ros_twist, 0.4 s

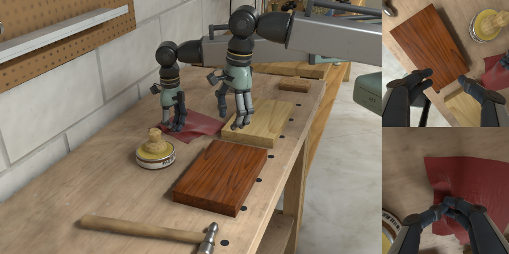R 667 -468 18, -2 -1 -100, -83 -56 2, 0, tips 0 -3 141, 12 5 144, -12 4 144. L 591 -215 154, 11 -7 -99, 17 -98 8, 48, tips 0 33 146, 12 -32 147, -12 -32 147. Camera 969 612 615, -28 -84 -47, -94 34 -5

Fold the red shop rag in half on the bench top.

right_twist: {linear: {x: 0.038, y: 0.026, z: 0.032}, angular: {x: 0.05, y: -0.09, z: 0.00}}
right_gripper: {position: 0.000}
right_thumb: {thumb_x: 0.000, thumb_y: -0.006, thumb_z: 0.006}
right_index: {index_x: 0.000, index_y: 0.002, index_z: 0.006}
right_middle: {middle_x: 0.000, middle_y: 0.002, middle_z: 0.006}
left_twist: {linear: {x: 0.001, y: -0.001, z: 0.000}, angular: {x: 0.00, y: 0.00, z: 0.00}}
left_gripper: {position: 0.048}
left_thumb: {thumb_x: 0.000, thumb_y: 0.000, thumb_z: 0.000}
left_index: {index_x: 0.000, index_y: 0.000, index_z: 0.000}
left_middle: {middle_x: 0.000, middle_y: 0.000, middle_z: 0.000}
